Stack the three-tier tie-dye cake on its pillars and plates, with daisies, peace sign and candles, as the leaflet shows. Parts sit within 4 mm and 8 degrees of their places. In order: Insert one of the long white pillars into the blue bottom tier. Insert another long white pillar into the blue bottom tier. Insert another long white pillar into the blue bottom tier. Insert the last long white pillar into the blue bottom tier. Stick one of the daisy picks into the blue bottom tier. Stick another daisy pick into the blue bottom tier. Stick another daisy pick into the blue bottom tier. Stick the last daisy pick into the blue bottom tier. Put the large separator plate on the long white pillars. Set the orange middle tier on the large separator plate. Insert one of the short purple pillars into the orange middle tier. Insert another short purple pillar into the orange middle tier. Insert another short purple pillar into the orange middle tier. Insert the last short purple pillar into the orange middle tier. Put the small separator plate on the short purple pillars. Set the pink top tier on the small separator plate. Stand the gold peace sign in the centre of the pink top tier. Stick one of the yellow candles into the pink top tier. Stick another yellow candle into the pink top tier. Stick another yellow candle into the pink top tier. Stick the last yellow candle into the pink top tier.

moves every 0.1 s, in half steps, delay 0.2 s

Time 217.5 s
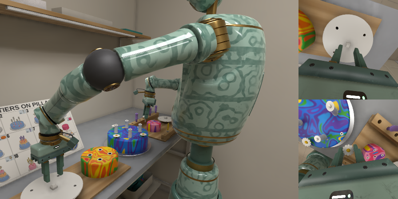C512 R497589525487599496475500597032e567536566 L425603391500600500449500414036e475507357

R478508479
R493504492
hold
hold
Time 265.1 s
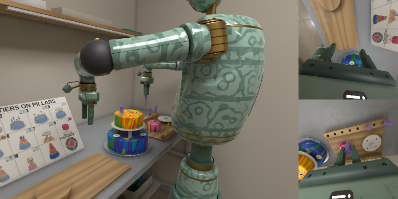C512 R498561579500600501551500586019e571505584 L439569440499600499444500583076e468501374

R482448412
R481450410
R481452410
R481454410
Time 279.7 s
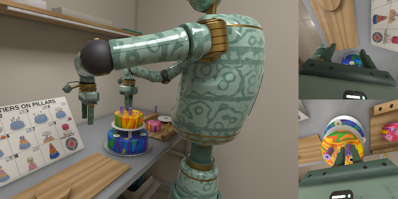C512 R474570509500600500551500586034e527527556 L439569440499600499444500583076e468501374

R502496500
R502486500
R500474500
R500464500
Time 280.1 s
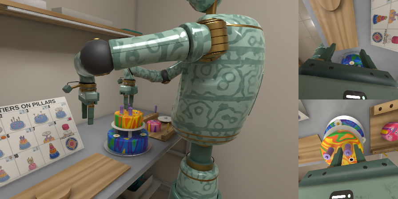C512 R474569509500600500551500586036e527526556 L439569440499600499444500583076e468501374

R502456502e488474510
R507440514500500498500e491462521
R512430531e499450533
R522436558
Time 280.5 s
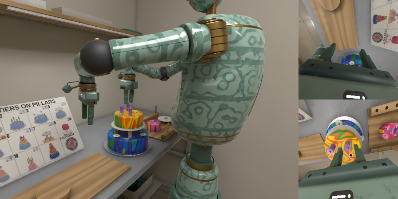C512 R474561509500600500550500586036e525522558 L439569440499600499444500583076e468501374

R531452581
R537474594
R539494601e577496550
R539510601
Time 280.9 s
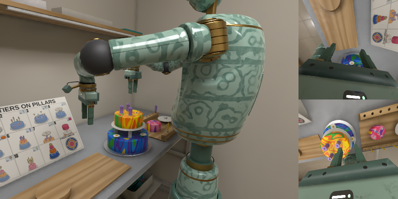C512 R479548523499600500550500586036e530512568 L439569440499600499444500583076e468501374

R539522601
R538528598
R538532596
R538534596e576498519
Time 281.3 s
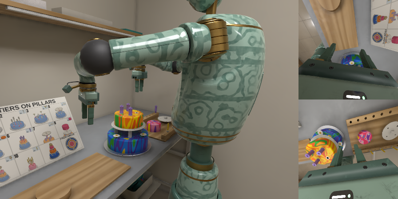C512 R488551545500600499550500586036e548511577 L439569440499600499444500583076e468501374

R537534594e569496513
R537536594
R536538596
R539538594
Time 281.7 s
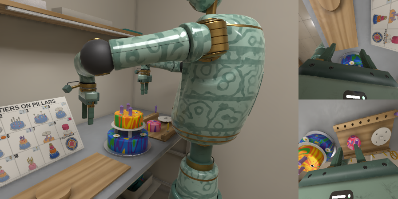C512 R496559566500600499550500586036e564510582 L439569440499600499444500583076e468501374

R539538594
R537540594
R537540592
R537540592
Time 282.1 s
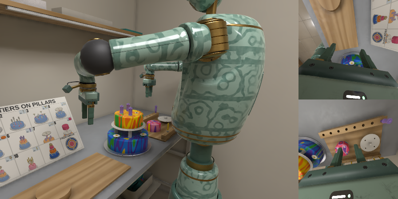C512 R504567586500600499551501586036e575506584 L439569440499600499444500583076e468500374

R535540592502502500500
R535544592
R536544590
R533542585
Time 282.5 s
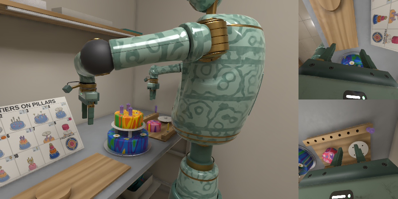C512 R512576607500600499551501586036e578506584 L439569440499600499444500583076e468500374

R528540576502500498500
R522534558
R515524536
R506512518
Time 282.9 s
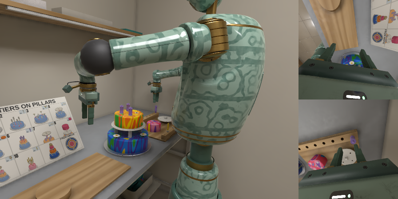C512 R519585625500600499551500586036e575511582 L439569440499600499444500583076e468500374

hold
hold
hold
hold
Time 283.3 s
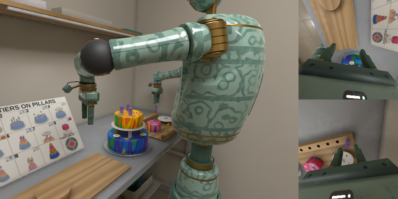C512 R520588629500600500551500586036e571514581 L439569440499600499444500583076e468500374

hold
R498498498
hold
hold
hold
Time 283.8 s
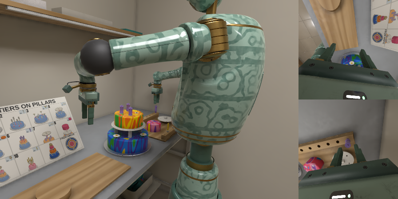C512 R520588628500600500551500586036e571514581 L439569440499600499444500583076e468500374

R500512498
R500526498
R500540498
R498546498
R498542498
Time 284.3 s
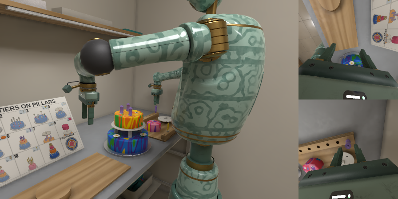C512 R520591628500600500551500586036e570516580 L439569440499600499444500583076e468500374

R500528498
R502514498
hold
hold
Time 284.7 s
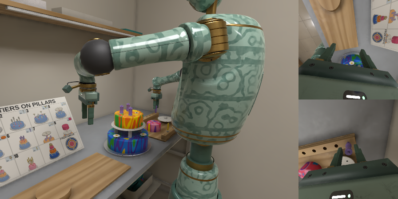C512 R520599628500600500551500586036e566520578 L439569440499600499444500583076e468500374

hold
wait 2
R502498502
hold
hold
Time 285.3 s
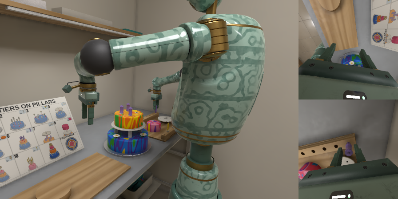C512 R520600628500600500551500586036e566520578 L439569440499600499444500583076e468500374

hold
R500500500500500500464
hold
hold
hold
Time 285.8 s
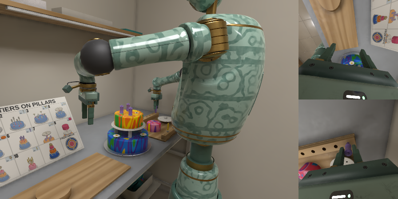C512 R520600628500600500551500586019e566520577 L439569440499600499444500583076e468500374

R500486498
R500462498
R502438500
R502422500
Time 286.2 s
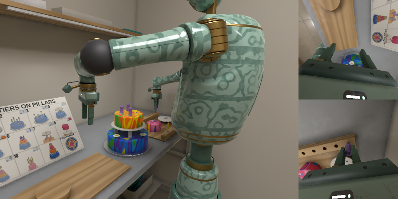C512 R520598628500600500551500586019e566520578 L439569440499600499444500583076e468501374

R498410491
R495408478
R491410459
R485420437
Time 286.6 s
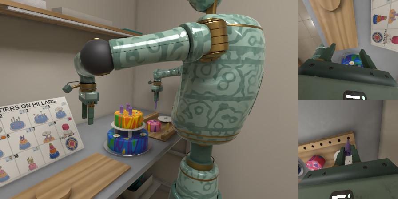C512 R519580627500600501551499586019e574511582 L439569440499600499444500583076e468500374

R480432422
R478438413496500501500
R479442409
R477446409
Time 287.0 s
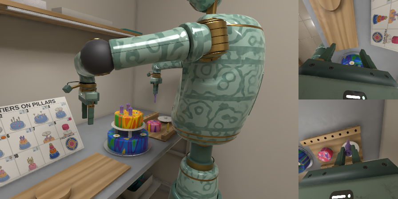C512 R516564613500600501551499586019e581499585 L439569440499600499444500583076e468500374

R475448407
R475450407
R475452407
R476454405
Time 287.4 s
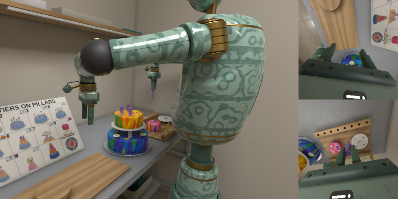C512 R511553593500600501551499586019e583493586 L439569440499600499444500583076e468500374

R474456404
R474460402
R473462400
R473466400
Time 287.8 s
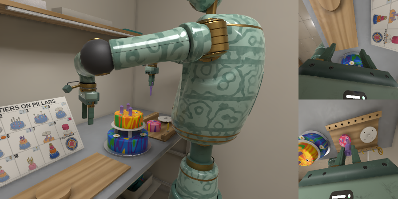C512 R506543573500600500551500586019e577497586 L439569440499600499444500583076e468500374

R473472398
R473478398e419516484
R473484398e414514479
R476492396e414508473
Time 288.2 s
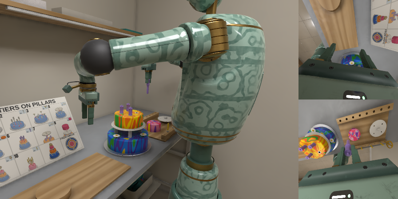C512 R500537551500600500551499586019e563501584 L439569440499600499444500583076e468500374

R474500394500498502500e413500469
R474508396e416496465
R477518401e422508456
R476530403e428526447
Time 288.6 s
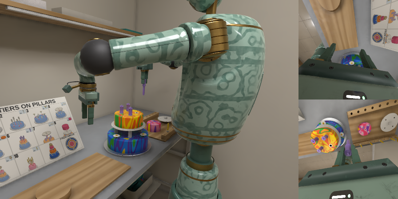C512 R494536528500600501550499586019e543503579 L439569440499600499444500583076e468500374

R477542409e439538444
R481552420e454548447
R487552440
R494544464
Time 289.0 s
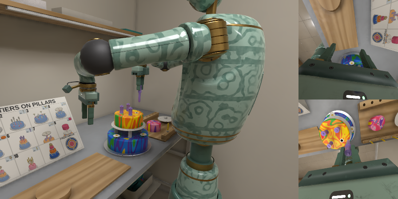C512 R488544508500600501550499586019e527507567 L439569440499600499444500583076e468500374

R498530483498500502500
hold
R500502500
hold
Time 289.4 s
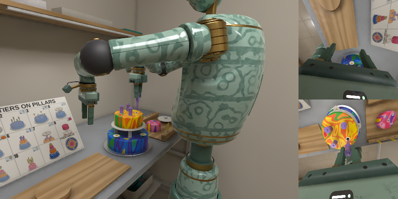C512 R487552501500600500550500586019e523514560 L439569440499600499444500583076e468501374

hold
R502508500
R502518500
R500520500
R500520500
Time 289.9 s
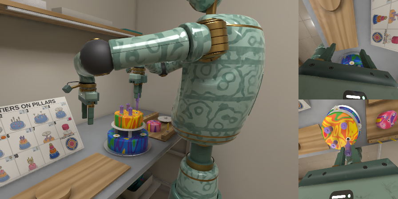C512 R487553501500600500550500586019e523515560 L439569440499600499444500583076e468501374

R500528500e514530493
R500536500e519538490
R502544500
R502546500
